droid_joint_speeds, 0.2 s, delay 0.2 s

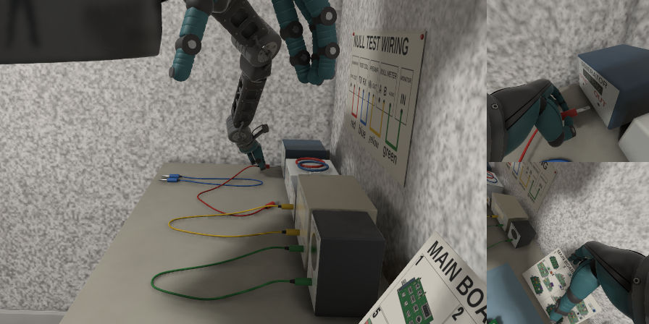R joints 50 40 -37 138 64 -97 18, 390 -96 464, 8 -10 -99, 60 80 -3, 96, tips 15 -12 123, 21 106 124, 4 106 125, -13 107 122. L joints -5 70 -121 51 -29 -31 -84, -117 844 25, 35 22 -91, 53 -85 -1, 3, tips 18 -33 106, 19 -58 108, 7 -45 63, -10 -43 57. Torso joints 688. Base. Camera 587 -414 495, -51 81 -30, 84 54 2

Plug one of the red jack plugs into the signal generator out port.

[0.00, 0.00, 0.00, 0.00, 0.00, 0.00, 0.00, 0.00, 0.000, 0.000, 0.000, 0.000, 0.000, 0.000, 0.000, 0.000, 0.000, 0.000, 0.000, 0.000, 0.05, 0.02, 0.01, 0.00, 0.01, 0.05, -0.05, 1.00, 0.000, 0.000, 0.000, 0.000, 0.000, 0.000, 0.000, 0.000, 0.000, 0.000, 0.000, 0.000, 0.000, 0.000, 0.000, 0.00]
